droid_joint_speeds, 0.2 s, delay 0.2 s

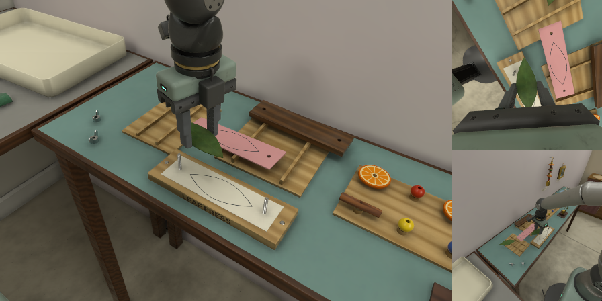R joints 5 12 -6 114 1 54 -84, 466 -81 96, 0 -1 -100, 95 -30 1, 42. Torso joints 387. Camera 113 -354 455, 63 40 -66, 55 -83 3

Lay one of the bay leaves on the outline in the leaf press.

[0.19, 0.17, -0.03, 0.14, 0.03, -0.28, -0.56, 0.63, 0.000]
